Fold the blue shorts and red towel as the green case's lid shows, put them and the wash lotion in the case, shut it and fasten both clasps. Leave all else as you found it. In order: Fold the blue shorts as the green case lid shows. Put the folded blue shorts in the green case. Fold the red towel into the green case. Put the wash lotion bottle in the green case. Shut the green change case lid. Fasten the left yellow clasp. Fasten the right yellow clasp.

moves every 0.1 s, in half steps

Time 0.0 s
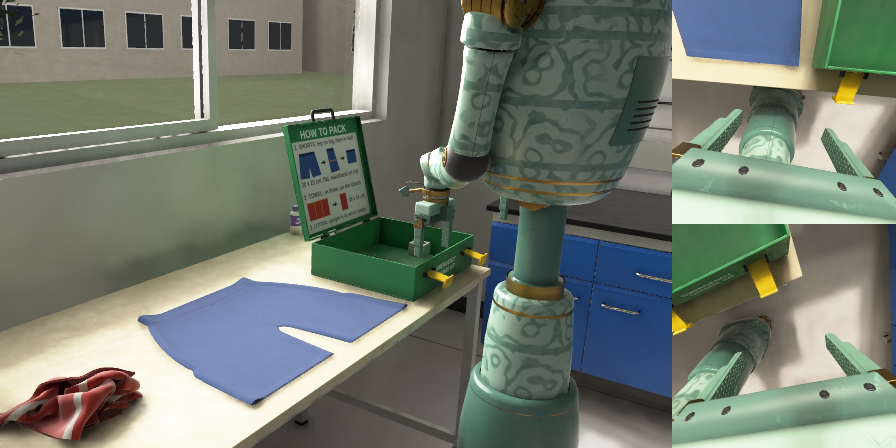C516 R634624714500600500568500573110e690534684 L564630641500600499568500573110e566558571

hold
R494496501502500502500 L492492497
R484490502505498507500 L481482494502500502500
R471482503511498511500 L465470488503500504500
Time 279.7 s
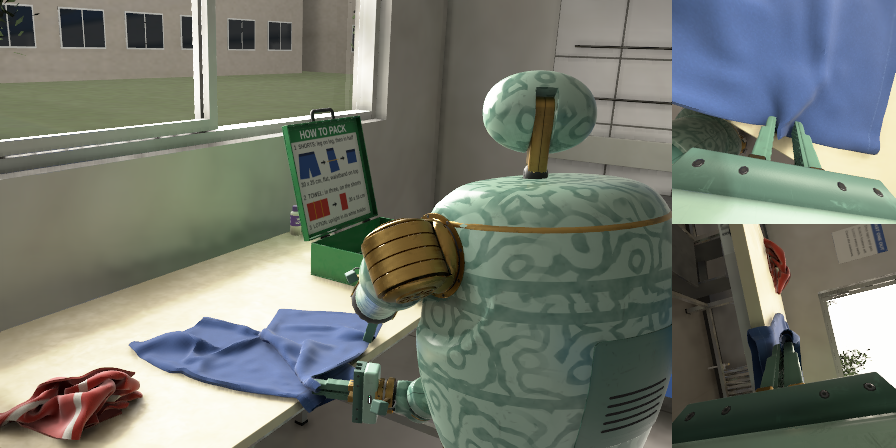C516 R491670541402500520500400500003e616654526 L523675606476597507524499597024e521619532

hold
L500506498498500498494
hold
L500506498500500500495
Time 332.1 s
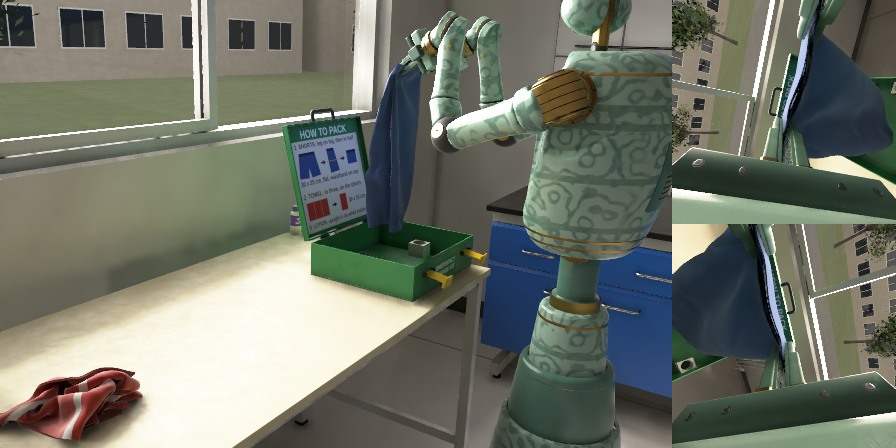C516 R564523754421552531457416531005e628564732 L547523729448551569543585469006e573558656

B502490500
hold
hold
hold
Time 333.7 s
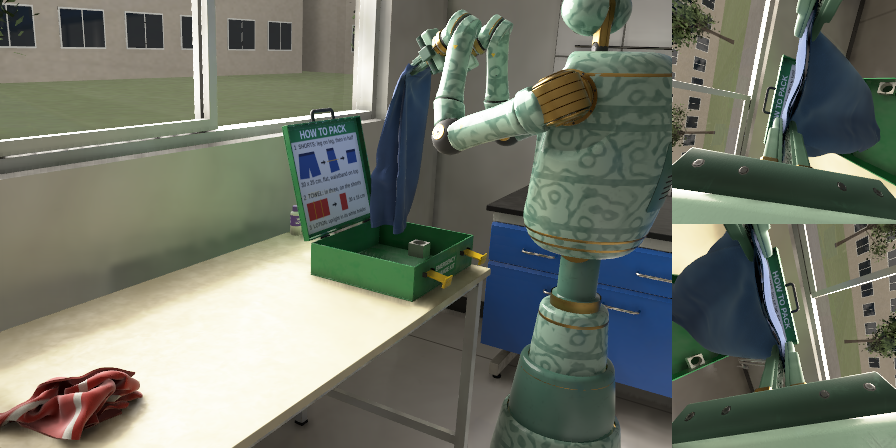C516 R572522748421553532456416532005e630564736 L554523723450554568546583468006e574559658

R531508480495500493500e564460617 L531502480496500498500e508504503
R533506474495498493500e559450596 L533500476497500496500e487492490
R534502466495498493500e554442583 L534500468e442468463
R535502464e552438573 L533500464497500496500e417448441
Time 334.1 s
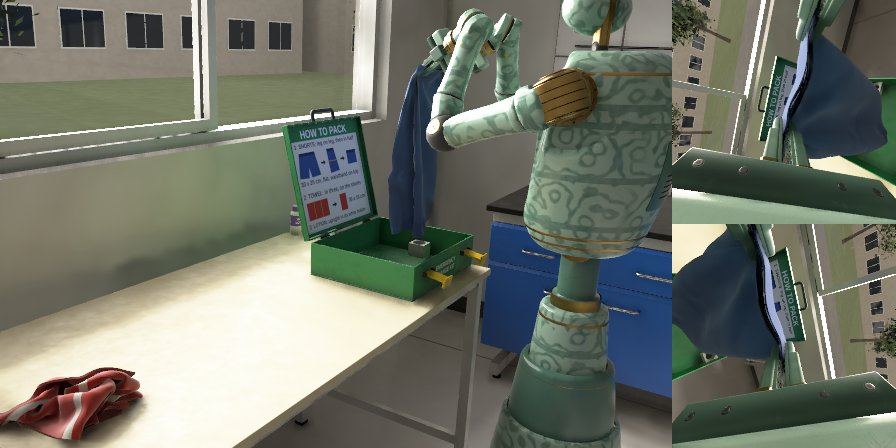C516 R579523742423557530453418534005e642554757 L561523718451555567547582467006e569557655

R534502466497500496500e547436560 L530504465e419434438
R536502468495498493500e542434550 L532504468497502496500e433428439
R535502474e536438537 L532504472495502495500e450432450
R527500477497500496500e529452526 L525500475497500496500e466444466
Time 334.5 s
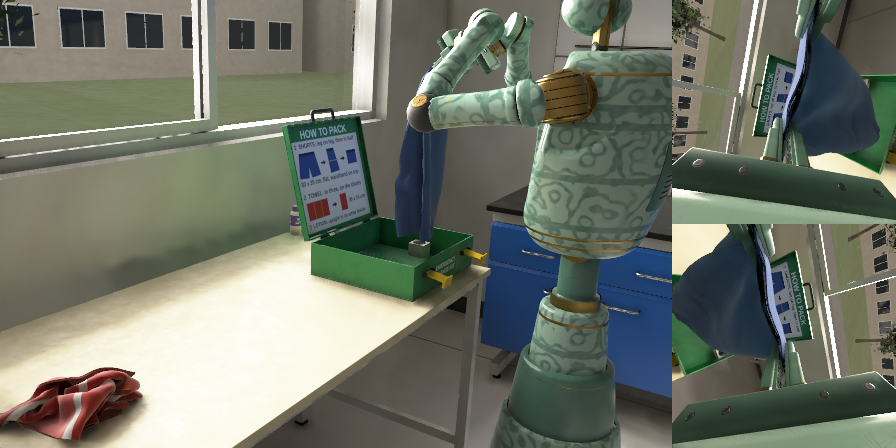C516 R585524737425559529451420535005e651541768 L567524712452558566548580465006e555543643

R518500484e518468514 L516500482499500496500e479464477
Re509482507
hold
hold
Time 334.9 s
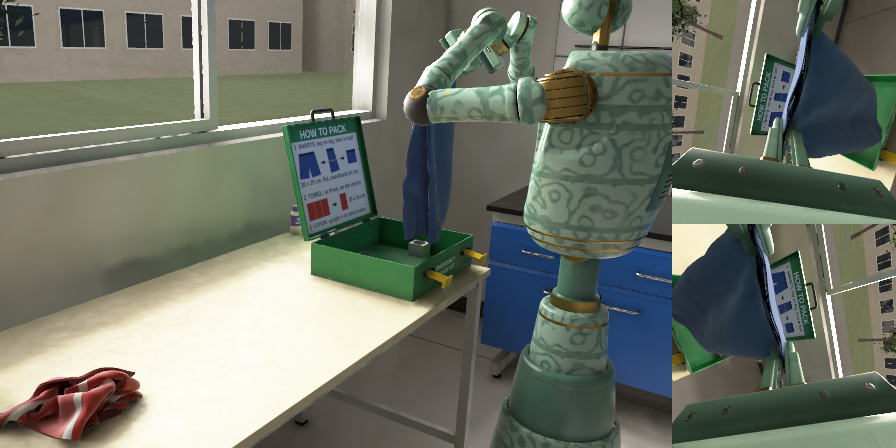C516 R587524735425560528450421536005e653537770 L569524710453559566550579465006e553539640

hold
hold
hold
hold
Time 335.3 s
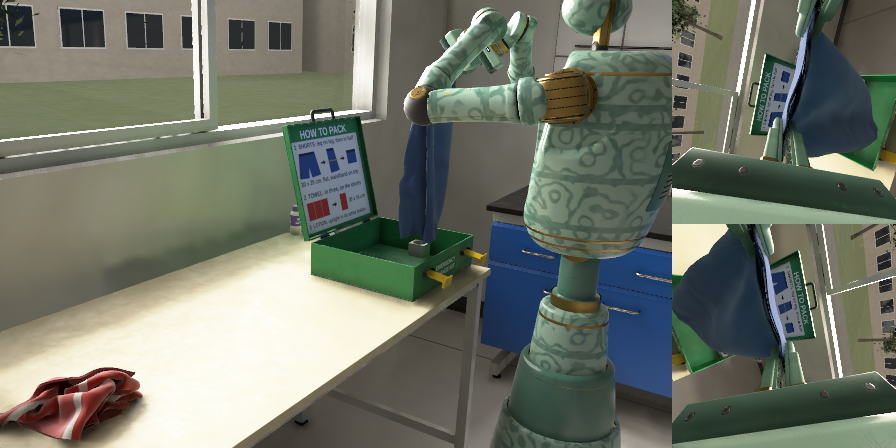C516 R587524735425560528450421536005e653537770 L569524710453559566550579464006e553539640

hold
hold
hold
hold
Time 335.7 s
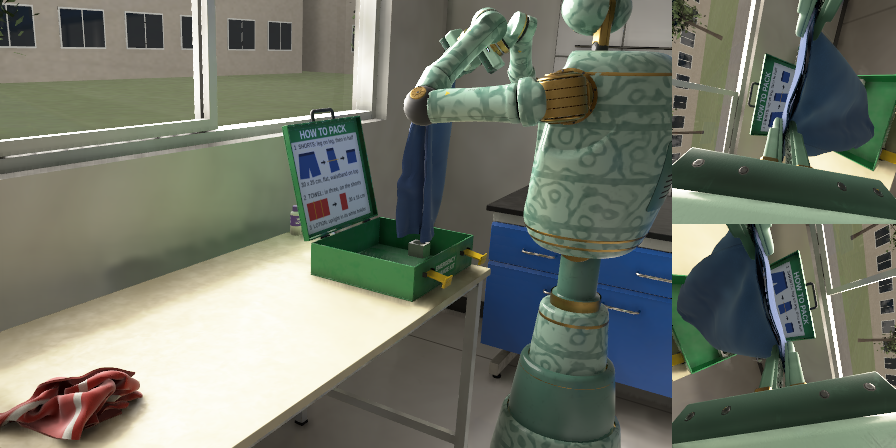C516 R587524735425560528450421536005e653537770 L569524710453559566550579464006e553539640

hold
hold
hold
hold
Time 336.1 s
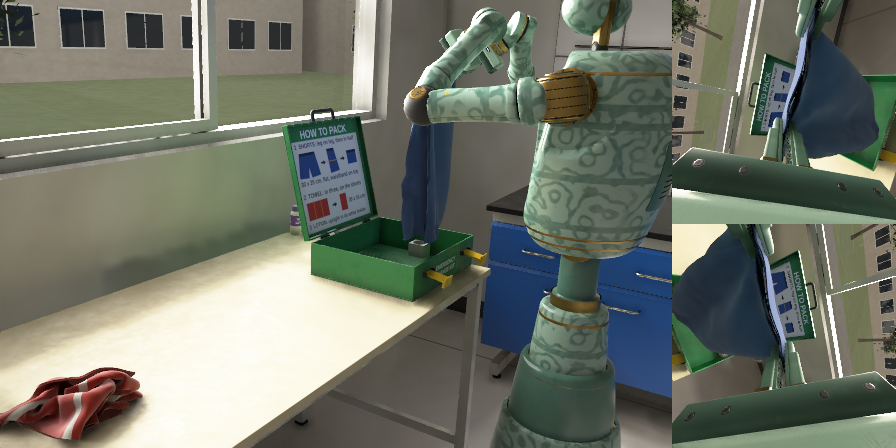C516 R587524735425560528450421536005e653537770 L569524710453559566550579464006e553539640

hold
hold
hold
hold
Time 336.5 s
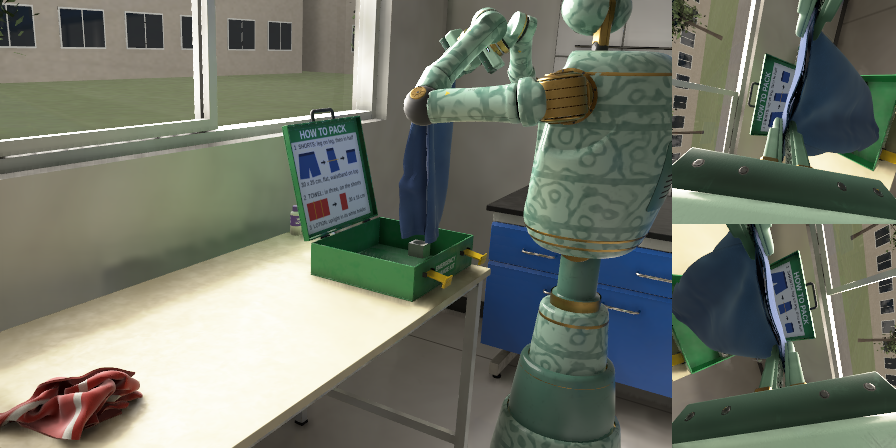C516 R587524735425560528450421536005e653537770 L569524710453559566550579464006e553539640

hold
hold
hold
hold
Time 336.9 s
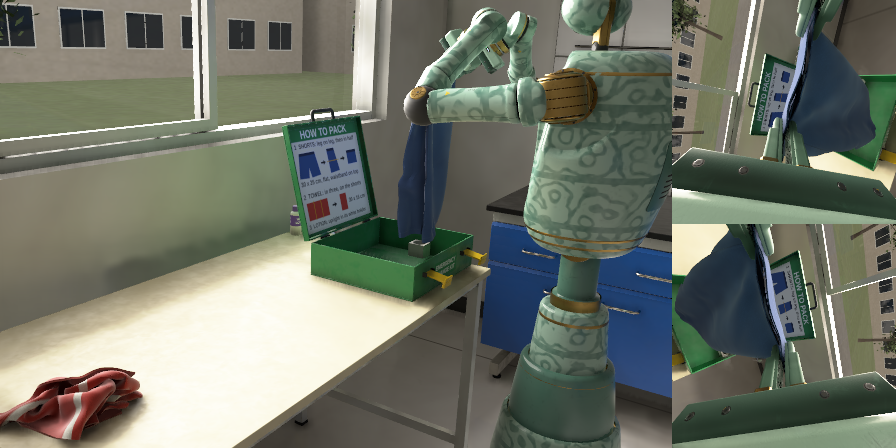C516 R587524735425560528450421536005e653537770 L569524710453559566550579464006e553539640

hold
hold
hold
hold
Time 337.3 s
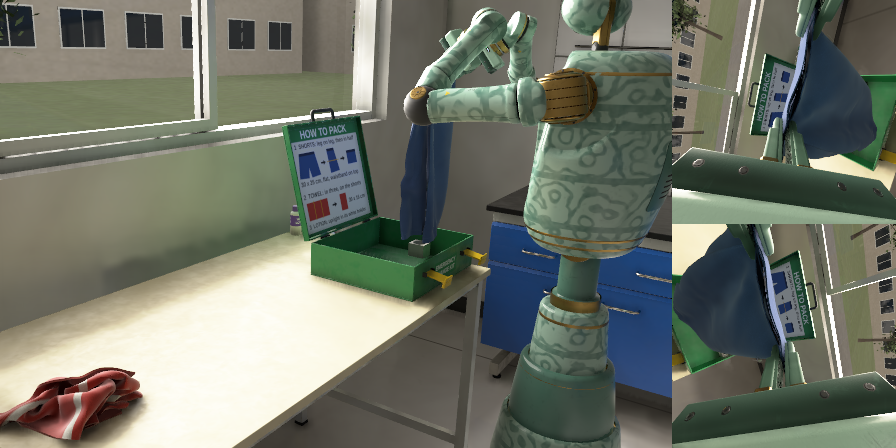C516 R587524735425560528450421536005e653537770 L569524710453559566550579464006e553539640

hold
hold
hold
hold
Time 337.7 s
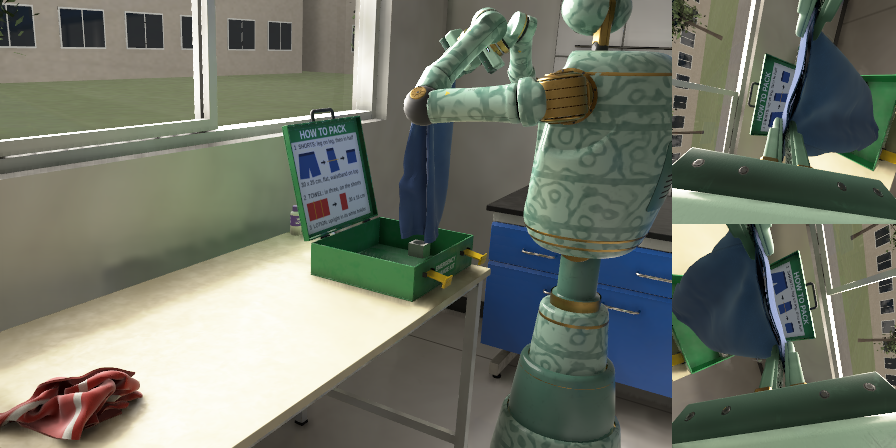C516 R587524735425560528450421536005e653537770 L569524710453559566550579464006e553539640

hold
hold
hold
hold
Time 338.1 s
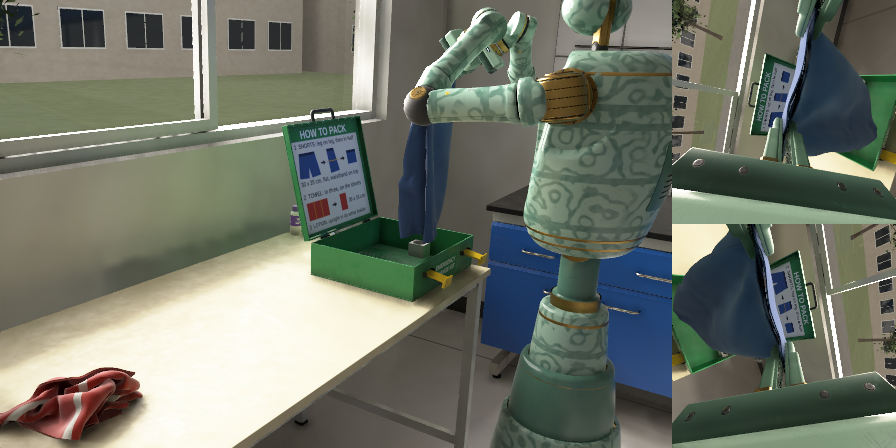C516 R587524735425560528450421536005e653537770 L569524710453559566550579464006e553539640

hold
hold
hold
R502500498
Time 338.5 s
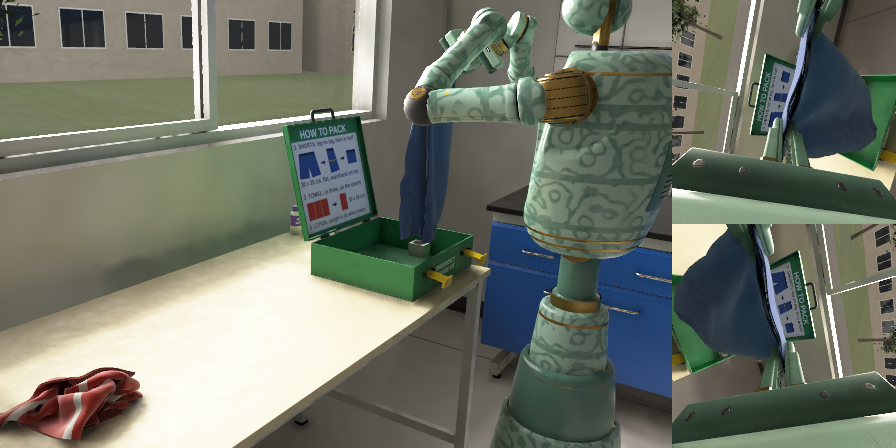C516 R587524735425560528450421536005e653537770 L569524710453559566550579464006e553539640

R500508498 L498506498
R496516498e502512500 L497516496e495510489
R493526495e506514501 L493526495498500500500e492516483
R491534495e508518503 L491534495e493522479
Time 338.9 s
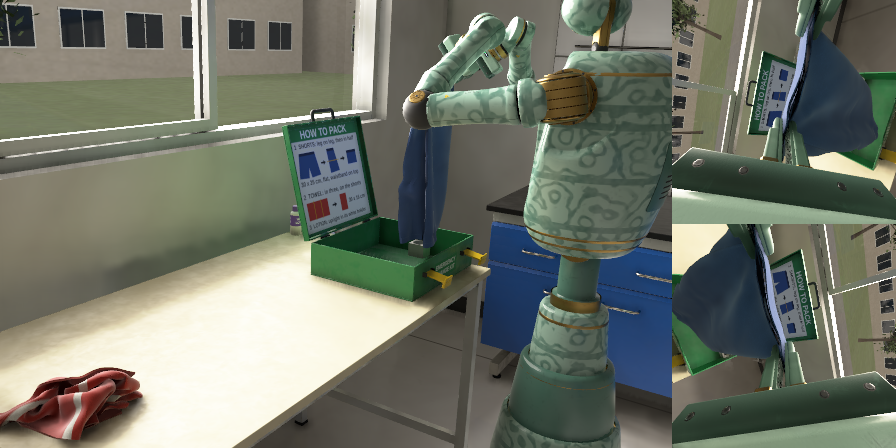C516 R586527735425560528450421536005e654539770 L568527710453560565550579464006e552541638

R491538495e510522501 L491536495e493526477
R493540495e506528499 L493538493e491522473
R501538494 L499538492e491516473
R507538493 L505538493e496522479
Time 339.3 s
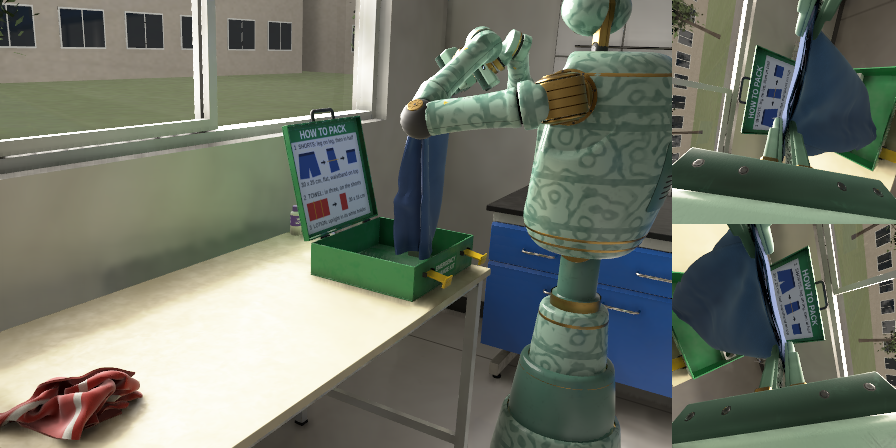C516 R585537733425560528450421536005e655545769 L567537708453560565550579464006e550546633

R509538491 L509536493
R511540491 L511538493
R515536490 L513536490
R518532488 L518532486
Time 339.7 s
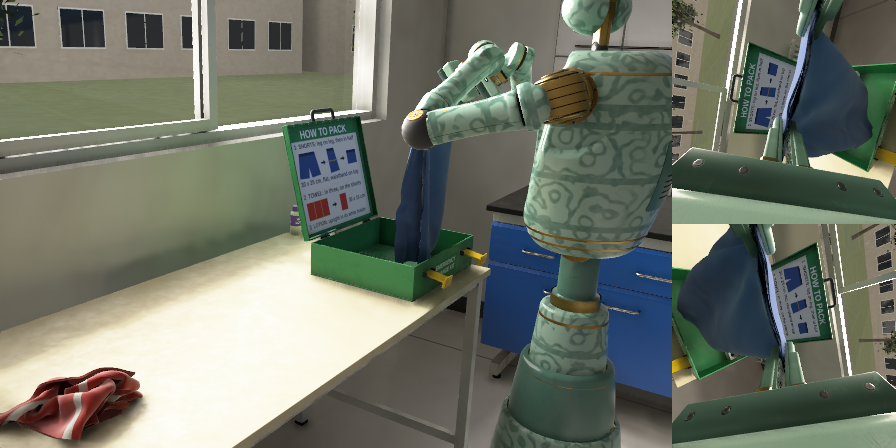C516 R587544732425560528450421536005e658551769 L568544707453560565550579464006e551552630

R522530485 L522530483
R524530483 L522528483
R520524486e506518497 L520522486
R511516491 L513516490
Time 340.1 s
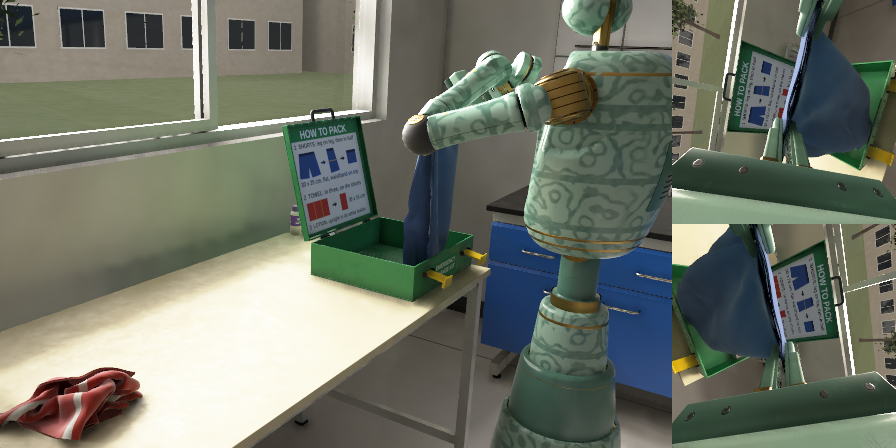C516 R591551729425560528450421536005e660555769 L573551704453560565550579464006e551555629

R505508495 L507508495e497498496
Le496494498
hold
hold
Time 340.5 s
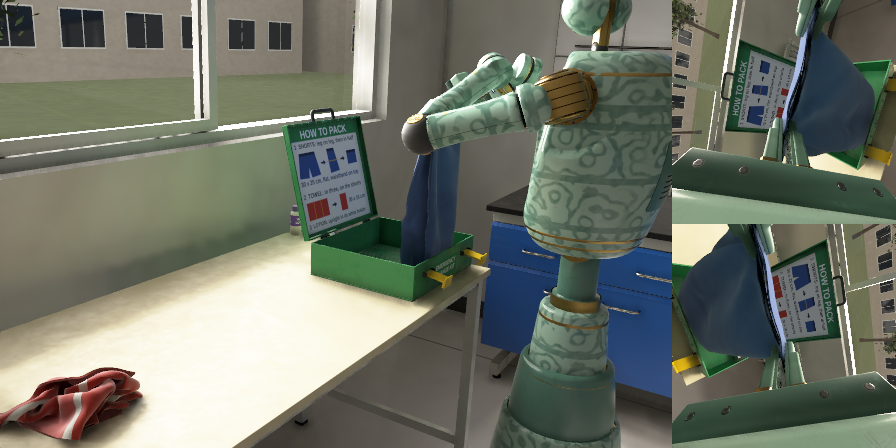C516 R591552728425560528450421536005e660556768 L574551703453560565550579464006e551554628

hold
hold
hold
hold
